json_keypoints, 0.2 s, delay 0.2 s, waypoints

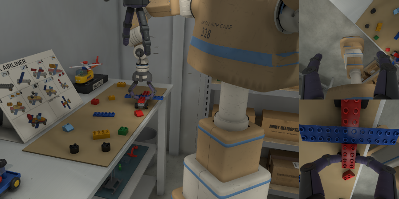R 195 -401 844, 0 0 -100, -82 57 0, 29, tips 0 -24 130, 0 21 129. L 407 45 1195, 0 0 -100, 0 -100 0, 126, tips 0 75 146, 0 -74 147. Base. Camera 684 723 1326, -40 -84 -36, -91 42 0
{"right": {"points": [194.4, -400.5, 963.5, 214.7, -414.6, 843.6, 174.7, -386.8, 843.5], "thumb": [0.0, -24.4, 129.9], "index": [0.0, 20.9, 129.3]}, "left": {"points": [407.3, 44.7, 1315.3, 407.1, -28.0, 1195.1, 407.3, 118.1, 1195.5], "thumb": [0.0, 74.6, 146.0], "index": [0.0, -74.1, 146.5]}, "base": [0.0, 0.0, 0.000]}

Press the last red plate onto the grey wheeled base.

{"right": {"points": [194.2, -400.5, 973.2, 216.4, -416.0, 853.3, 172.4, -385.4, 853.2], "thumb": [0.0, -26.2, 130.0], "index": [0.0, 24.4, 129.9]}, "left": {"points": [407.0, 45.3, 1315.4, 406.9, -27.5, 1195.3, 407.1, 118.6, 1195.5]}, "base": [-0.1, 0.0, 0.000]}
